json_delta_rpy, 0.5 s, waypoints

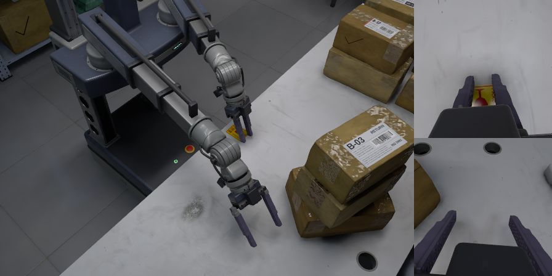R 844 -311 67, 70 -12 -71, -17 -99 0, 80. L 586 -52 14, 37 0 -93, 0 -100 0, 26. Camera 1012 -723 991, -41 46 -78, 75 66 0

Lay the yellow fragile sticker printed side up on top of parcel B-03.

{"right": {"position": {"x": 0.2, "y": 0.0, "z": 0.1}}, "left": {"position": {"x": -33.2, "y": 0.3, "z": 0.2}, "rotation": {"roll": 0.0, "pitch": 0.1, "yaw": 0.0}}}
